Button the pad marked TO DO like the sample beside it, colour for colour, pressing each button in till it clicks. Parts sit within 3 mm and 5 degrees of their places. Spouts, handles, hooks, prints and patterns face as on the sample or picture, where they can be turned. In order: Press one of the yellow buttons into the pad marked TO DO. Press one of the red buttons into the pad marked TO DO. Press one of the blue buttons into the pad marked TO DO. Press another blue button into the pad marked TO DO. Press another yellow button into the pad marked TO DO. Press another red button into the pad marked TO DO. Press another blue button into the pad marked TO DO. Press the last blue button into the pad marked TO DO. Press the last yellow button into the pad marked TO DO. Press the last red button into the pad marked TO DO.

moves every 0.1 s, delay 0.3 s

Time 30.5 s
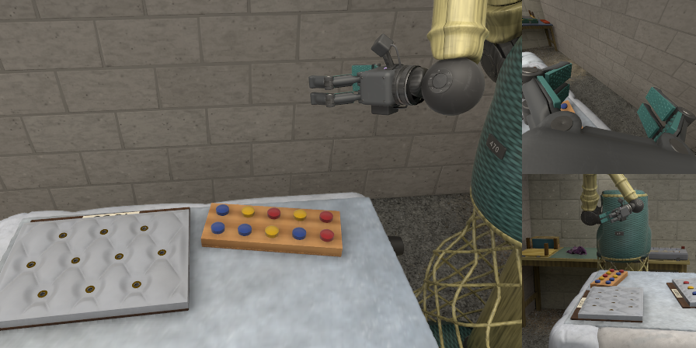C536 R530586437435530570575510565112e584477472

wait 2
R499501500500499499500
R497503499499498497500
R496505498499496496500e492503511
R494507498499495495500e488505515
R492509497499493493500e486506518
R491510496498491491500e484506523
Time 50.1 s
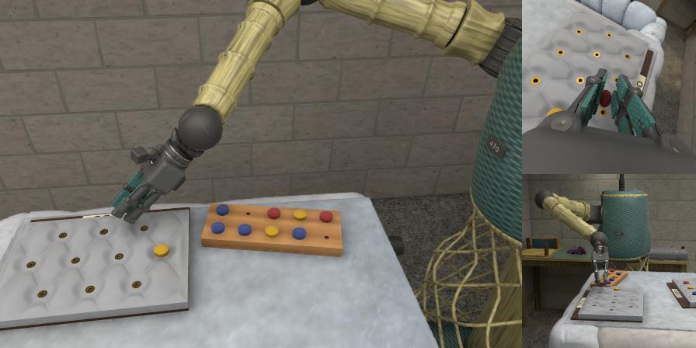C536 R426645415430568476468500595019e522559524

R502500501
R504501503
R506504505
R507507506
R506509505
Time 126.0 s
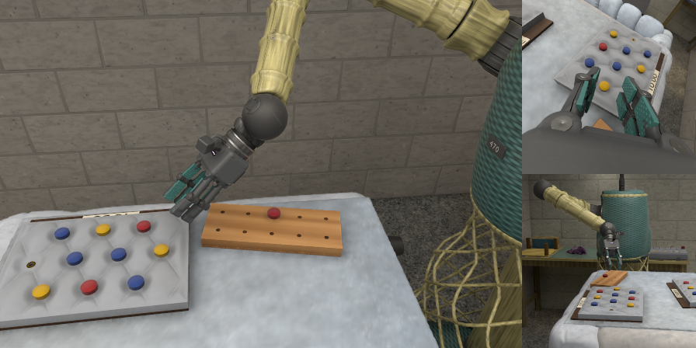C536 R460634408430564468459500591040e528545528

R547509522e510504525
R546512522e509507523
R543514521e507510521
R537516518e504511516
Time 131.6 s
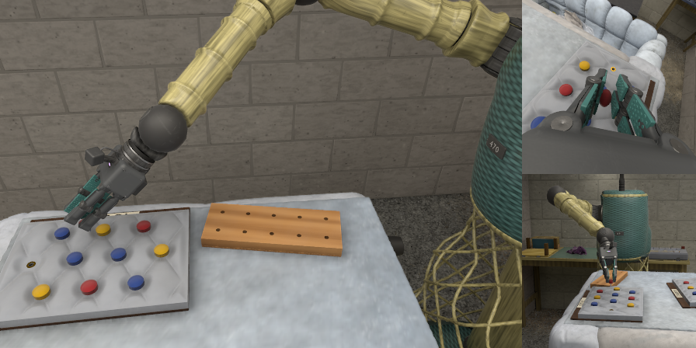C536 R407636399429564472464500593019e520554504

R457516487
R466516490
R477512494
R487509496
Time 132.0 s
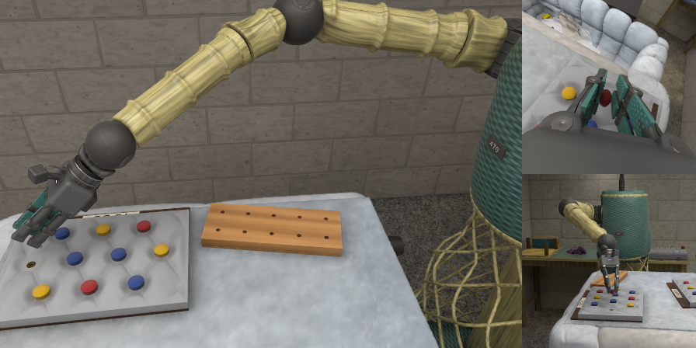C536 R385641392429565473465500593019e516570485

R495505499
R499503500
hold
hold
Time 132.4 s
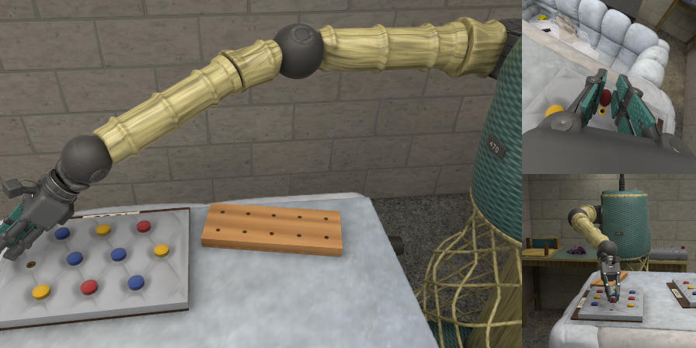C536 R376645390428564473465500594019e516584472

R504502502
R506505504
R507508505
R506511505500500499500
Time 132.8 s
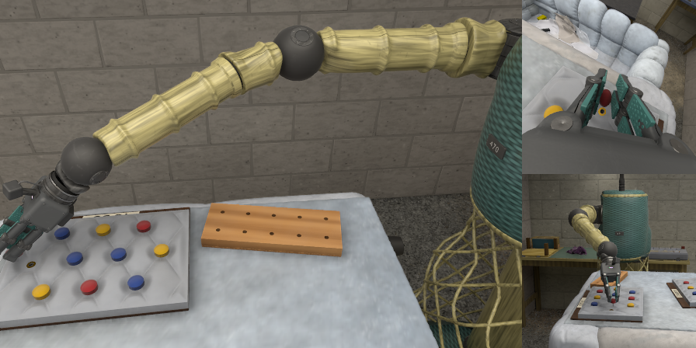C536 R376645390428564473465500594019e516585471

R504513502
R502514500
R501513500
R501510500e500508501
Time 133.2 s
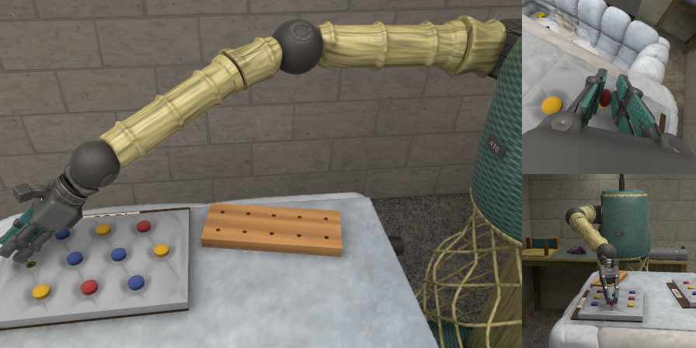C536 R379649392428564473465500594019e515583475

R500509500
R499505500
R500503500
hold
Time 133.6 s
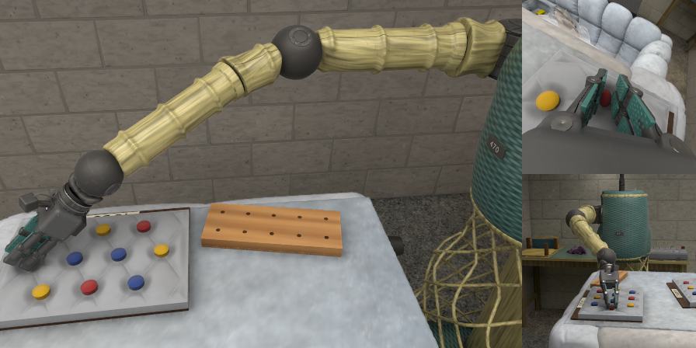C536 R379655392428564473465500594019e515586475

hold
R500508499
R500511499
R499511498
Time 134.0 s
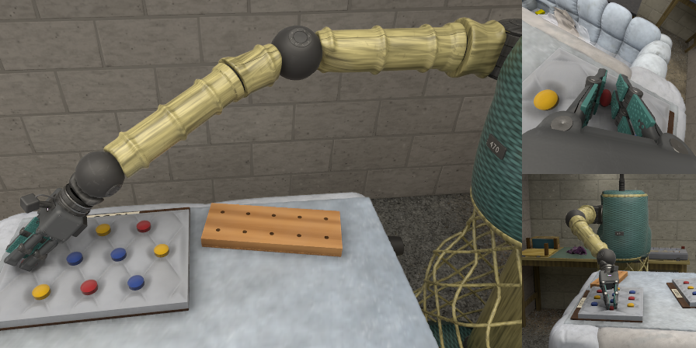C536 R379655392428564473465500594019e515586475

R499510498
R499505498
R499499498
R499498498
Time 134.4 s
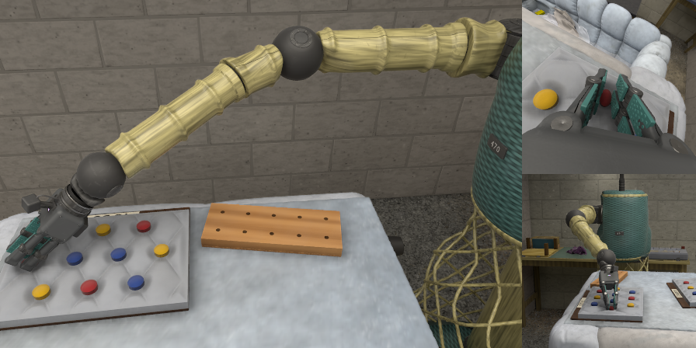C536 R380655392427563473465500594019e515587475

R499497498
hold
hold
R499499498
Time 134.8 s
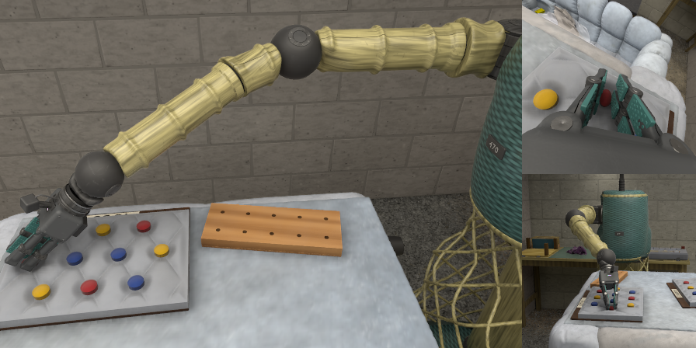C536 R379655392428564473465500594019e515586475

R499500498499500501515
hold
hold
hold
hold
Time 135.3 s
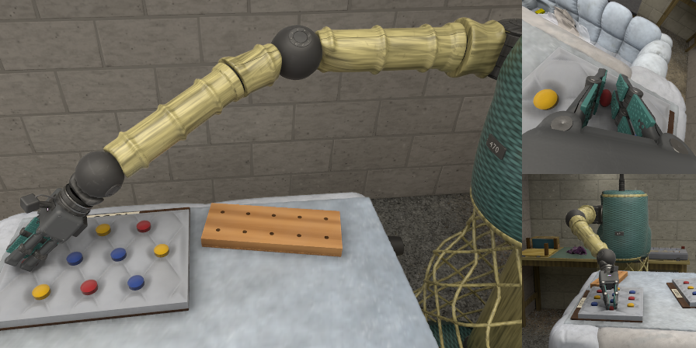C536 R379655392428564473465500594024e515586475

R501497500
R503490501500500500536
R509478503e499478514
R518469506e501465524
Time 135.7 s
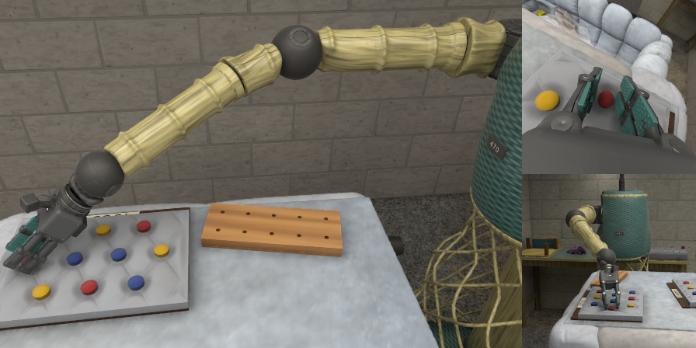C536 R379654392428564473465500594034e515586475

R528464511e504453533
R535462513e507450538
R539462514e509452538
R540464514e512455536
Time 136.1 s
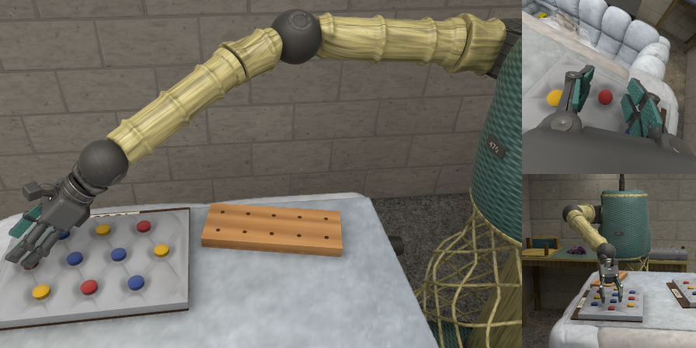C536 R382649393428564473465500594058e515576481

R536470513501500499500e512464531
R529476511
R520484507
R512490504
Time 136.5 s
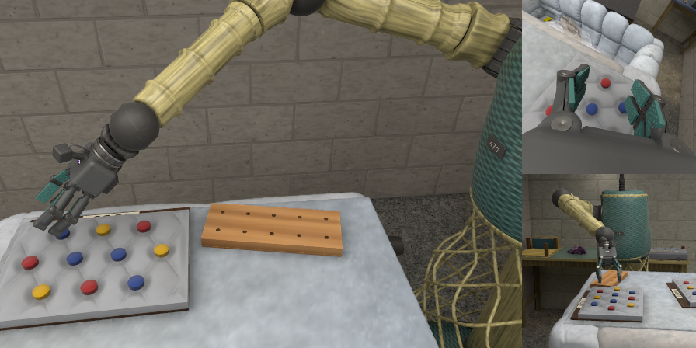C536 R400630399427563473465500594070e519555497

R506496502
hold
hold
hold
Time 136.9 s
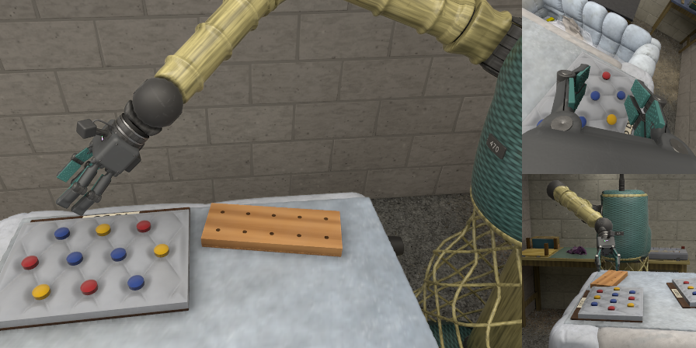C536 R409623403428564473465500594070e523545505

hold
hold
hold
hold
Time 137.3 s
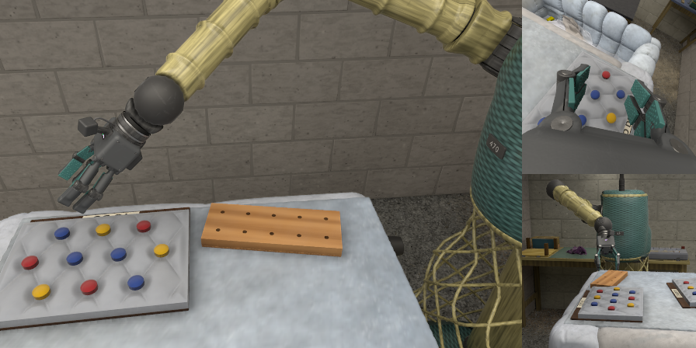C536 R409622403428564473465500594070e523545505

hold
hold
hold
hold
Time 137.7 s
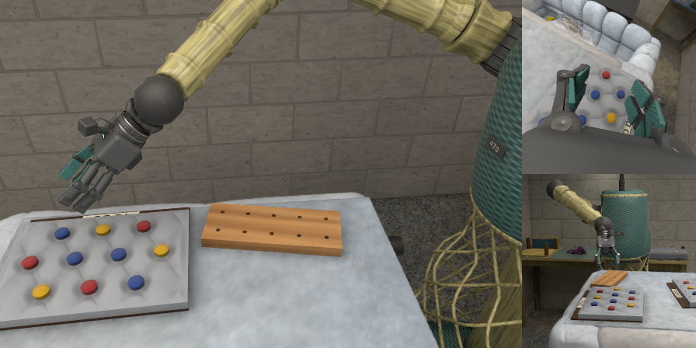C536 R409622403428564473465500594070e523545505

done
